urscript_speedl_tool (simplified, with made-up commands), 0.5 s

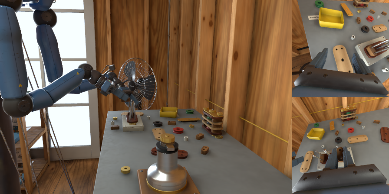R -101 208 1024, 81 58 11, 13 0 -99, 21. L -75 301 1284, 65 68 -35, -40 -8 -91, 78. Base. Camera 1227, 0 20 98, 100 0 0

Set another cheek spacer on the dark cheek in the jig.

right: speedl(in_tool([0.023, -0.018, 0.040, -0.01, 0.00, 0.01]), a=5)
right: rq_move(226)
left: speedl(in_tool([0.000, 0.000, 0.000, 0.00, 0.00, 0.00]), a=5)
left: rq_move(43)
set_base([0.000, 0.000, 0.000])
